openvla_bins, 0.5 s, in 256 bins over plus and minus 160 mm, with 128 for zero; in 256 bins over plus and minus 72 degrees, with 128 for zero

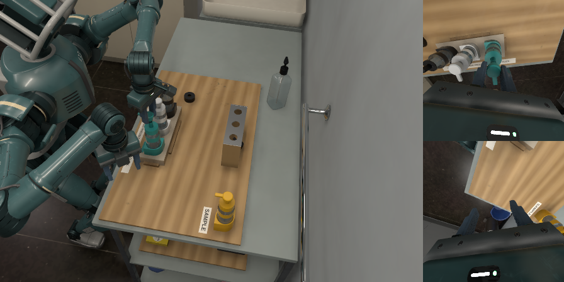R -245 81 954, -3 63 77, 87 -36 33, 69. L -197 -79 1080, -4 63 78, -51 66 -55, 29. Base. Camera 1004, 3 -63 -78

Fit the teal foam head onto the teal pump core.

128 128 128 128 128 128 161 129 134 137 128 128 129 3 128 128 128
